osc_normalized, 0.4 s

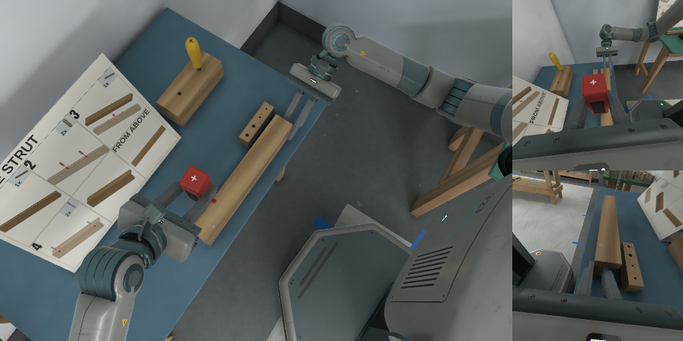R 488 -161 19, -4 80 -60, 100 5 0, 18. L 511 118 243, 12 -76 -64, -99 -16 1, 42. Base. Camera 295 220 1002, 19 -24 -95, -80 -60 0

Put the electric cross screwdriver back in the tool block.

[0.001, 0.001, 0.003, 0.006, -0.022, 0.001, 0.48, 0.458, -0.337, 0.039, 0.003, 0.001, -0.047, 0.51, 0.000, 0.000, 0.000]
